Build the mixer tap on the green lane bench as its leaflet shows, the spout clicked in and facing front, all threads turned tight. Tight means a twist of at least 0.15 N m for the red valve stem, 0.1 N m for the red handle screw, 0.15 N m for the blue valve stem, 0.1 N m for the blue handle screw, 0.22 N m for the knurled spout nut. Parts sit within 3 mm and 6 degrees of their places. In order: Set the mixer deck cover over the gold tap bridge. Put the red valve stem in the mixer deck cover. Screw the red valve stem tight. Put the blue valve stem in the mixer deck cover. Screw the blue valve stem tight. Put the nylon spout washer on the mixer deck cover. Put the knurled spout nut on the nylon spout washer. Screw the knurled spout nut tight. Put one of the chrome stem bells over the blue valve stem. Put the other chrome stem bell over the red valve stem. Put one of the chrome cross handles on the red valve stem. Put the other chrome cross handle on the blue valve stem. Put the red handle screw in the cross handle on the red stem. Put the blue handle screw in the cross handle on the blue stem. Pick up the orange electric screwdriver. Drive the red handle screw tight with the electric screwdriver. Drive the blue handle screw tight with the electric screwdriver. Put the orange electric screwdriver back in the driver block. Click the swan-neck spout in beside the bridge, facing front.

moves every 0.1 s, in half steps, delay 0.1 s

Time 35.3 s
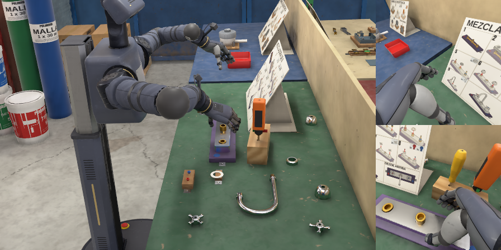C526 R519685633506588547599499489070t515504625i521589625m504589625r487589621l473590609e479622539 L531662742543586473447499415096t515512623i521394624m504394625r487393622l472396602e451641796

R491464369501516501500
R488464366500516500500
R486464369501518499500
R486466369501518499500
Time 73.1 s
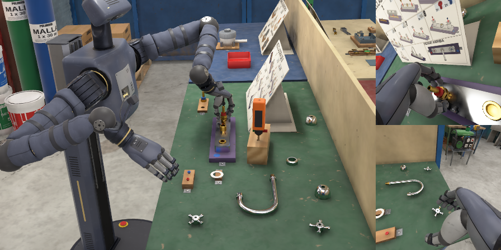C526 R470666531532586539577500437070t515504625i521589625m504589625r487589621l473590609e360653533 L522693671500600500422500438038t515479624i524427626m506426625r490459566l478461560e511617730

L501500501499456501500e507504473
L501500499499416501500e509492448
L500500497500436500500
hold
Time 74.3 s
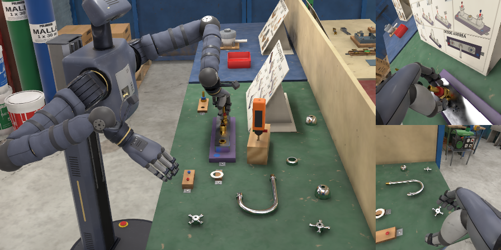C526 R470666531532586539577500437070t515504625i521589625m504589625r487589621l473590609e360653533 L522693671500600500460500408027t516473623i523431625m506430624r490459566l479461559e512614721

Lt499506501i500497501m500503501r500500501
L499500501500502500500t500494499i499503499m500503499l500499500
Lt502478493i499511497m499510496r500500498l501500498
L500500500500506500500t504464485i498518494m499516492r500500497l501500497
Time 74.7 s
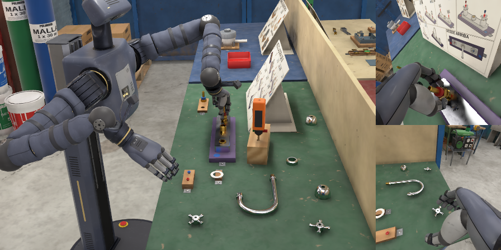C526 R470666531532586539577500437070t515504625i521589625m504589625r487589621l473590609e360653533 L522693671500600500462500408025t515473624i523433625m506434625r490460566l479461560e512613720

L500500500500524500500t504467484i498517494m499517492l501500497
L500500500500548500500t504466484i497519493m499518492r500500497l501500497
L500500503500576500500m499519492r500500497e488482536
L500500503500598500500t502470487i498516495m500517493l500500498
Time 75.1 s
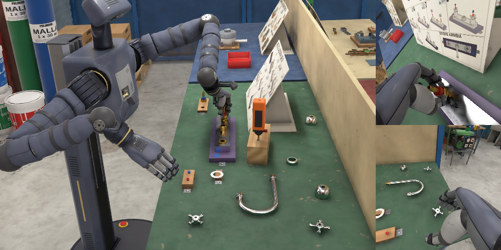C526 R470666531532586539577500437070t515504625i521589625m504589625r487589621l473590609e360653533 L522693671500600500445500416016t517467623i523437624m505436624r491460563l479461556e511613722

L500500503500606500500t500476490i499512496m501512495r500500497l500500498e474484578
L500500503500608500500t500472488i498514496m501514494l500500498
L499500501500610500500t500468485i497515495m501516493r499499497l500499498
L499500501500608500500t500466484i497516494m500517492l500499498e452534618
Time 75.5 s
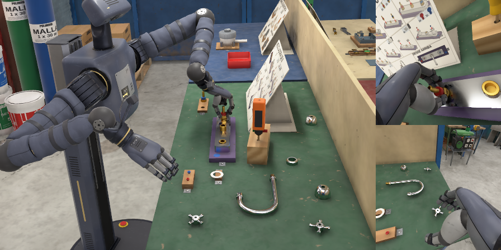C526 R470666531532586539577500437070t515504625i521589625m504589625r487589621l473590609e360654533 L522693671499600500403499476015t518468623i524438624m505437624r491460559l479461554e506610738

L500500503497606500500m500517492
L500500503497604500500t500467484r500499499l500499499e442518588
L501502501500590500500
L501502501499574501500
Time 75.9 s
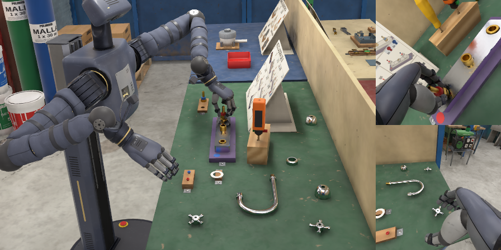C526 R470666531532586539577500437070t515504625i521589625m504589625r487589621l473590609e360653533 L521693672500600501415499552015t518467623i523437625m504437625r490459557l479460552e496615760

L501500501499566501500t499467484r500499499l500499499
L501500501499562501500
L503500500500556500500
L503500500499554499500r499498499e503526506
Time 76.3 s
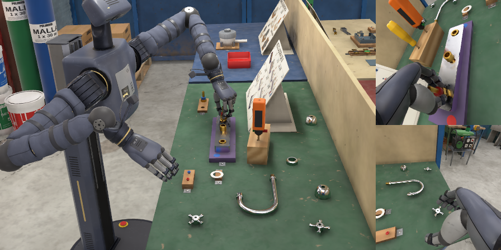C526 R470666531532586539577500437070t515504625i521589625m504589625r487589621l473590609e360653533 L521693672499600501452499588015t517467623i523438625m504437625r490458556l478458551e491612764

L503500500499554499500e504556515
L503500500500558500500e510564510
L503500500500570500500t498467484e520568494
L503500500499582501500e529564478
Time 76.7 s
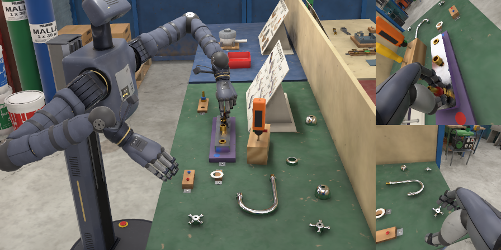C526 R470666531532586539577500437070t515504625i521589625m504589625r487589621l473590609e360653533 L522693672501600501490499600015t517467623i523438625m504437625r490457555l478458551e492621765

L503500500499594501500
L504500499500604500500
L503500497500608500500
L503500497501610501500e553508414
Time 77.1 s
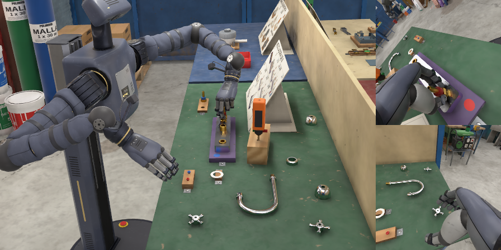C526 R470666531532586539577500437070t515504625i521589625m504589625r487589621l473590609e360654533 L522693672501600500554500584015t516467623i523438625m504437625r489457555l478458551e500631758

L501500496503610500500
L501500496503610500500e543490405
L500500497501610501500t498467484m501518491e533484412
L499500496501610499500
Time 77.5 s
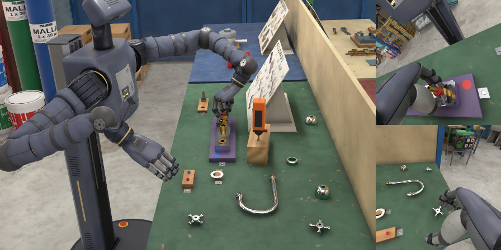C526 R470666531532586539577500437070t515504625i521589625m504589625r487589621l473590609e360653533 L522693672500600499598500519015t516467623i523438625m504437625r489457555l478458551e510631740

L499500496501612499500e519488426
L499500496503612500500e512470433
L497500497503610500500e506462445
L497500497501606499500t499472488i498513495m499515493e501450453
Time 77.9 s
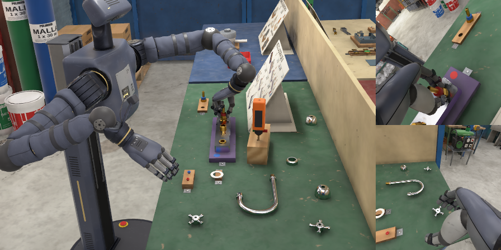C526 R470666531532586539577500437070t515504625i521589625m504589625r487589621l473590609e360654533 L523693672500600499581499442015t515467623i523438625m506436625r489457555l478458551e513627725

L496500499501572499500t499488496i499506498m500507497
Lt500501500i500499500m501500500
Lt500502500i500498500m501498500
Lt499502500i500497500m500497500
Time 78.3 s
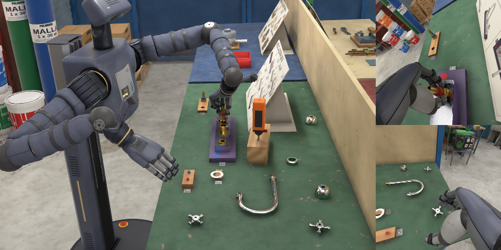C526 R470666531532586539577500437070t515504625i521589625m504589625r487589621l473590609e360653533 L522693672500600499542499409017t516469623i523437625m506436625r489457555l478458551e513621719

L499500499501498499500t499503500i500496500m499496500
L499498499501496499500t499509500i500491500m500492500r500502504l500501503
L500498500501496499500t499509500i500489500m500494500
L501500501500494500500i500493500r500502507l501502506
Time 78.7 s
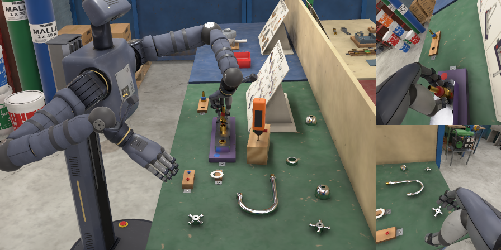C526 R470666531532586539577500437070t515504625i521589625m504589625r487589621l473590609e360653533 L522693671500600499544499410027t515473624i524432625m506431625r490457556l478458551e513621719

L501500501500462500500t500502501i500499501r500500504l500501503e500502503
L500500503500422500500r500500504l500500503
L500500503500400500500i500502500l500500502e498514534
L500500503500396500500r500500502
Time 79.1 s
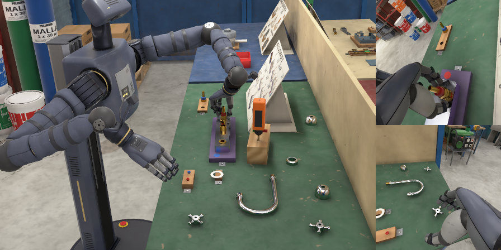C526 R470666531532586539577500437070t515504625i521589625m504589625r487589621l473590609e360653533 L522693671501600500568499426039t515480624i524426626m506427625r490459563l478460556e513622720

L500500503500396500500r500500502e488506558
L499500501499396501500l501500501
L500498500499396501500r500501501e478504574
L499500501499396499500
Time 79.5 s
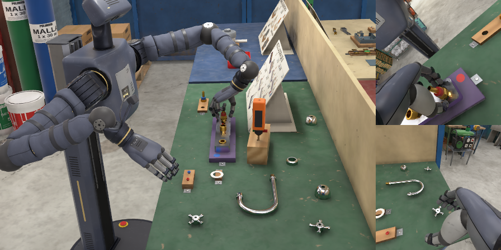C526 R470666531532586539577500437070t515504625i521589625m504589625r487589621l473590609e360653533 L522693672500600501600500495038t515479625i524427625m506427625r490459565l478460558e511624732

L499500501499396499500r500501501l500501501e462496588
L499500501497396500500
L499498501499396499500e450488583
L497500500500396500500
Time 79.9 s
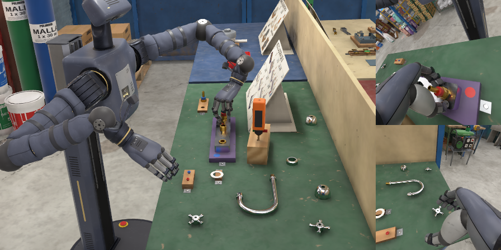C526 R470666531532586539577500437070t515504625i521589625m504589625r487589621l473590609e360653533 L522693672500600501575499566038t515479625i524427625m506427625r490460566l478461559e504624749

L497498500499404499500l501500500e453476557
L497498500499414499500
L499498499499422499500
L499500499499434499500e479452507
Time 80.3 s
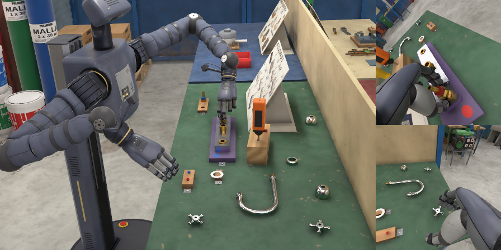C526 R470666531532586539577500437070t515504625i521589625m504589625r487589621l473590609e360654533 L522693672500600501513499599038t515479625i524427625m506427625r490460566l479461559e495619762

L499500499500444500500
L499500499500450500500e491462494
L497500500500450500500e494496503
L497500500500446500500e497526514
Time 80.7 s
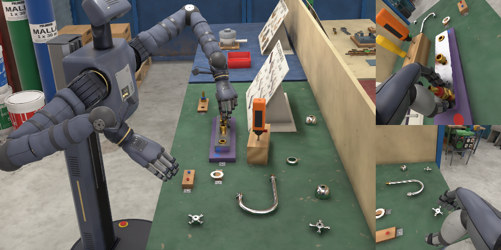C526 R470666531532586539577500437070t515504625i521589625m504589625r487589621l473590609e360653533 L522693672500600501469499595038t515479625i524427625m506427625r490460566l479461559e492610762

L500500500500442500500e503544514
L503500500500440500500e510554507
L501500499500430500500e520558497
L501500499500412500500e535548475
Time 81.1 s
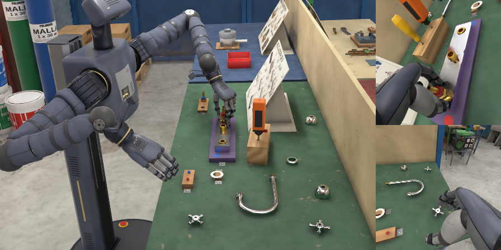C526 R470666531532586539577500437070t515504625i521589625m504589625r487589621l473590609e360653533 L521693672499600501434499575038t515479625i524427625m506427625r490460566l479461559e492617765

L501500499501400499500
L503500497501396499500
L501498496501418499500
L499500499501460499500
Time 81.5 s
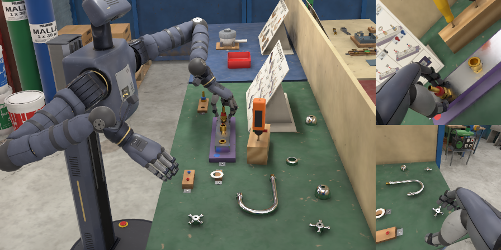C526 R470666531532586539577500437070t515504625i521589625m504589625r487589621l473590609e360654533 L522693672499600500401499515038t515479625i524427625m506427625r490460566l479461559e502624754

hold
hold
hold
L501500499500484500500t500496500i500504500m500504500e508492483
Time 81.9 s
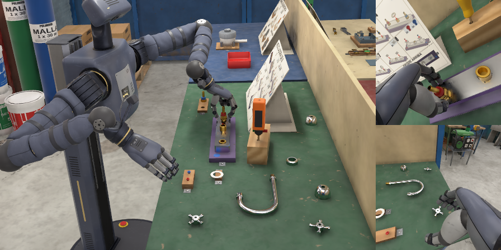C526 R470666531532586539577500437070t515504625i521589625m504589625r487589621l473590609e360654533 L522693672500600500400500497038t515479625i524427625m506427625r490460566l479461559e505624749

L501500499500472500500t500494500
L500500500501480501500i500504500m500504500
Lt500495500i500504500m500504500
Lt500495500i500504500m500504500
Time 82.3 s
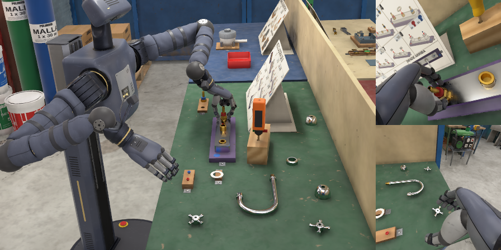C526 R470666531532586539577500437070t515504625i521589625m504589625r487589621l473590609e360654533 L522693671500600500401500484029t515475625i524431625m506431625r490460566l479461559e507623745

L500500500500502500500t500495500i500504500m500504500
Lt500495500i500504500m500504500
L500500500500506500500t500499499i500499500m500500501
L500500500500526500500t502485495i499506498m500506497r500500498l500500499
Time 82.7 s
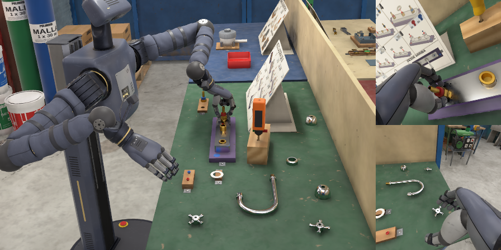C526 R470666531532586539577500437070t515504625i521589625m504589625r487589621l473590609e360654533 L522693672500600500401500484021t515471625i524435625m506434625r490460566l479461559e507623745

L500500500500548500500t504470488i498513496m499513494r500500497l500500497
L499500501499570501500t505461481i497519493m499519491l501500497e460500564
L500500503497586500500t504463482r500500497
L501498501499592499500t502464482i498517494r500500497l501499498
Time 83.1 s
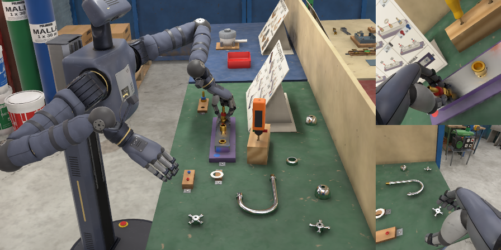C526 R470666531532586539577500437070t515504625i521589625m504589625r487589621l473590609e360654533 L521693671499600501401499517016t517467624i523437625m505436624r490460564l479461557e502623754

L501498501499590499500l500500498e451500559
L501500501499582501500r500500497l500500498
L503500500499574501500t500465483l500500498e478482520
L503500500499570499500r500499497l500499498
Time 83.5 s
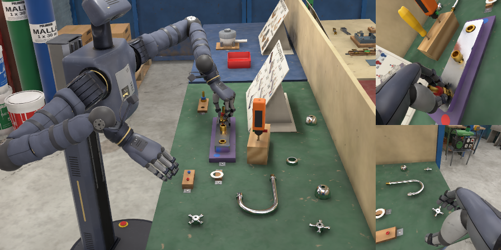C526 R470666531532586539577500437070t515504625i521589625m504589625r487589621l473590609e360653533 L521693672499600501432499573014t518466624i524438625m505436624r490460561l479461555e492624766

L503498500499566499500
L503498500497564500500e504518499
L503498497499564501500t499465482m500518491r500499498l500499498
L501498499500570500500
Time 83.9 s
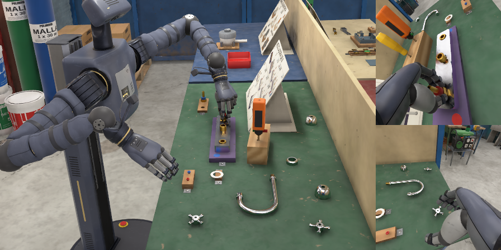C526 R470666531532586539577500437070t515504625i521589625m504589625r487589621l473590609e360653533 L522693672500600501475499597014t518466624i524438625m505436624r490460558l478460553e491623767

L501500499500576500500
L501500499499584501500t499465482r500499499l500499500
L501498499499592501500
L500498497500596500500e547510437
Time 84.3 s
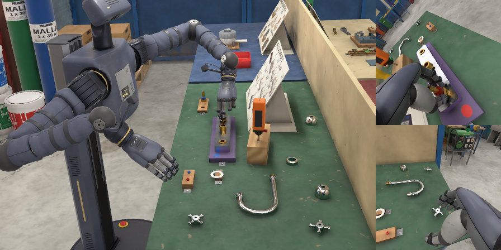C526 R470666531532586539577500437070t515504625i521589625m504589625r487589621l473590609e360653533 L522693672501600500529499596015t518466624i524438625m506436624r490459556l478459551e496628762

L501498496501596501500t499465483r500498499
L500498497501584501500
L500498497501568501500e532504442
L499498496500558500500
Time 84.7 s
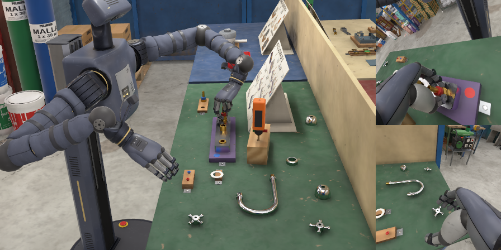C526 R470666531532586539577500437070t515504625i521589625m504589625r487589621l473590609e360653533 L522693672501600500582500557015t517467624i524438625m506436625r490457556l478458551e505631749

L499498496500556500500e521494453
L497498497501556501500
L497498497503554500500
L497498497503554500500t498465482
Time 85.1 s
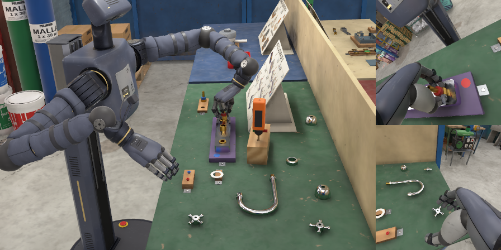C526 R470666531532586539577500437070t515504625i521589625m504589625r487589621l473590609e360653533 L523693672500600499598500518015t517467624i524438625m506436625r490456555l478458551e510630739

L497498497500556500500
L497498497500556500500e512496459
L497498497503554500500
L497498497503540500500
